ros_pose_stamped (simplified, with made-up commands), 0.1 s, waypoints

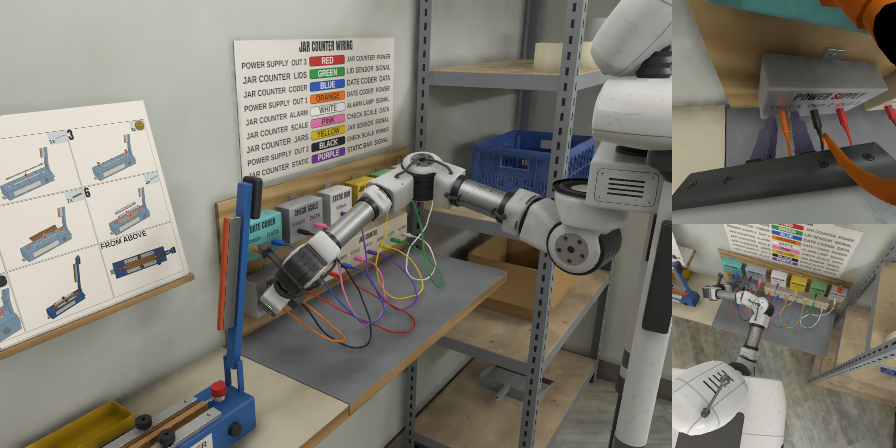R 838 167 97, 64 -40 -66, -15 -90 41, 20. Base. Camera 174 1096 654, 45 -83 -32, -88 -47 -1
pose: {position: {x: 0.8380, y: 0.1666, z: 0.0969}, orientation: {x: 0.910, y: 0.006, z: 0.350, w: 0.224}}
gripper: {position: 0.0203}
base: {forward: 0.0000, left: 0.0000, turn_left: 0.000}

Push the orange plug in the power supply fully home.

pose: {position: {x: 0.8059, y: 0.1846, z: 0.1326}, orientation: {x: 0.908, y: 0.005, z: 0.352, w: 0.225}}
base: {forward: 0.0003, left: -0.0004, turn_left: 0.000}
